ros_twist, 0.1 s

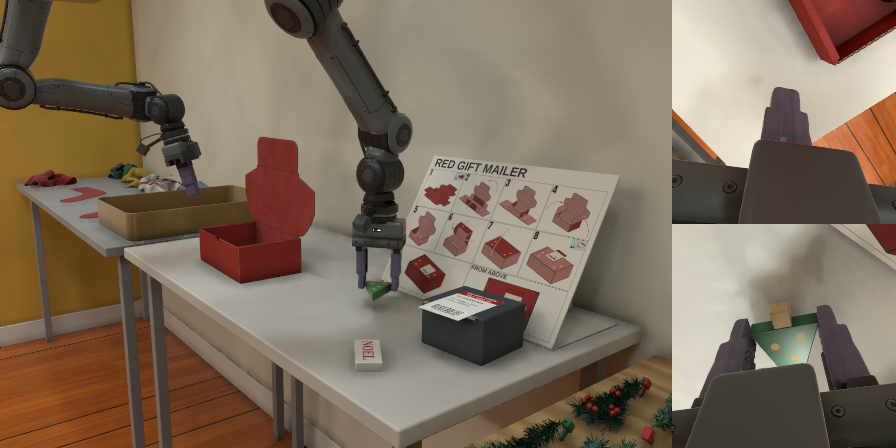R 432 -389 44, 0 0 -100, 65 -76 0, 52. L 296 177 162, 19 -19 -96, -70 -71 0, 0. Base. Camera -269 -1239 392, 57 80 -21, 82 -58 0

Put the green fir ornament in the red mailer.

right_twist: {linear: {x: -0.002, y: 0.000, z: 0.116}, angular: {x: 0.00, y: 0.00, z: 0.00}}
right_gripper: {position: 0.044}
left_twist: {linear: {x: 0.000, y: 0.000, z: 0.000}, angular: {x: 0.00, y: 0.00, z: 0.00}}
left_gripper: {position: 0.000}
cmd_vel: {linear: {x: 0.000, y: 0.000}, angular: {z: 0.00}}
